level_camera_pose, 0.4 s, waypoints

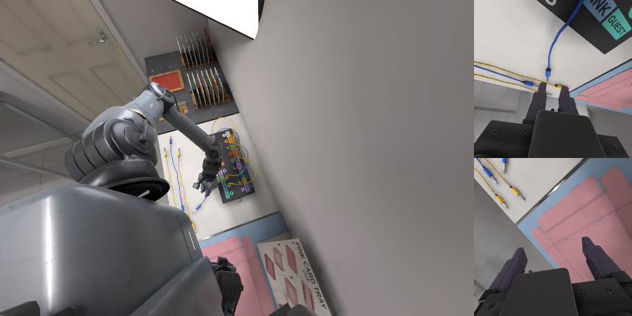R -85 766 -159, -27 96 5, 95 28 -17, 94. L -172 875 152, -25 85 -46, 71 -16 -69, 24. Head 64 68. Camera 994, 0 93 37, 100 0 0
R479692210473596505595528483094 L457719288475585454571484431024 E500500

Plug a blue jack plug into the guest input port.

L452733282449562440576500436024
